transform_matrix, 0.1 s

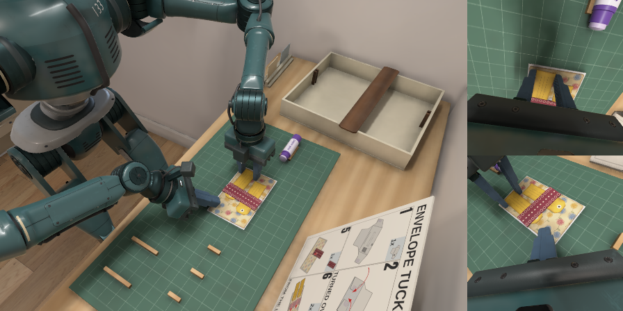R 456 -27 26, 52 56 -65, 75 -66 3, 0. L 480 95 25, 4 1 -100, 100 -5 3, 33. Base. Camera 727 -378 665, -36 57 -74, 85 53 0
right matrix: 0.411 0.749 0.521 0.456 0.500 -0.662 0.558 -0.027 0.762 0.032 -0.647 0.026; gripper: 0.000
left matrix: 0.054 0.998 0.035 0.480 0.998 -0.054 0.008 0.095 0.010 0.035 -0.999 0.025; gripper: 0.033
base: 0.000 0.000 0.000

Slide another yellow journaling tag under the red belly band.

right matrix: 0.416 0.748 0.518 0.456 0.504 -0.663 0.554 -0.028 0.757 0.031 -0.652 0.023
left matrix: 0.049 0.998 0.036 0.480 0.999 -0.049 0.002 0.083 0.003 0.035 -0.999 0.024; gripper: 0.031
